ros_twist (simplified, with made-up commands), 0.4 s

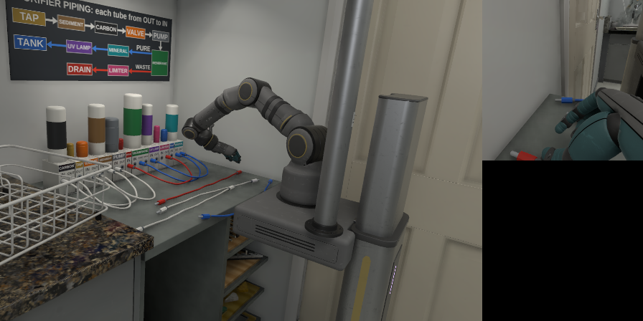R 448 -247 68, 0 -71 -70, -100 0 0, 12, tips 13 22 104, 13 57 106, 5 36 62. Base. Camera -292 973 447, 49 -84 -26, -85 -52 9

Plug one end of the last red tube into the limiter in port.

twist: {linear: {x: 0.005, y: -0.068, z: -0.097}, angular: {x: 0.02, y: 0.00, z: 0.00}}
gripper: {position: 0.012}
thumb: {thumb_x: 0.000, thumb_y: 0.000, thumb_z: 0.000}
index: {index_x: 0.000, index_y: 0.000, index_z: 0.000}
middle: {middle_x: 0.000, middle_y: 0.000, middle_z: 0.000}
cmd_vel: {linear: {x: 0.000, y: 0.000}, angular: {z: 0.000}}
